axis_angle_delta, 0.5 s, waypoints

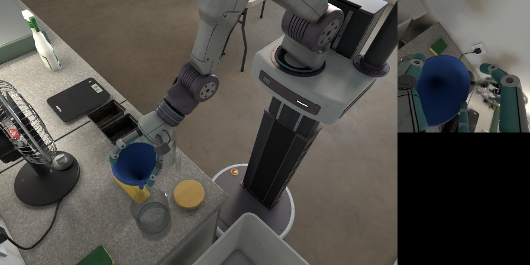R 565 -73 346, 80 -12 -59, 17 -89 41, 102, tips 0 -69 122, 31 18 124, -60 35 122. Camera 674 256 858, -43 -44 -79, -73 68 2

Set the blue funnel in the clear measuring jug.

position: -13.4 -14.7 -0.7; rotation: 0.05 0.13 -0.99 22.5; gripper: 8.7; thumb: -0.1 1.5 0.4; index: 0.0 0.0 0.0; middle: 2.2 -1.0 0.5
